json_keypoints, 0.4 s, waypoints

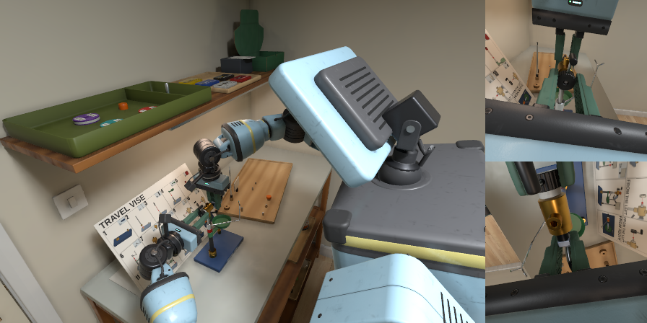R 543 -62 222, 0 -7 -100, 100 4 0, 13. L 540 18 238, 2 -100 0, -100 -2 -9, 24. Base. Camera 86 508 782, 45 -75 -48, -87 -49 -4
{"right": {"points": [542.5, -54.3, 342.0, 526.0, -63.0, 222.3, 559.0, -61.6, 222.2]}, "left": {"points": [537.7, 137.9, 237.5, 518.0, 17.5, 235.6, 561.6, 18.3, 239.5]}, "base": [0.0, 0.0, 0.000]}

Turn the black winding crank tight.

{"right": {"points": [542.4, -53.9, 343.4, 512.2, -63.1, 224.0, 571.0, -60.4, 223.4]}, "left": {"points": [537.8, 139.1, 237.8, 512.0, 18.6, 235.0, 567.6, 19.6, 240.1]}, "base": [0.0, -0.1, 0.000]}
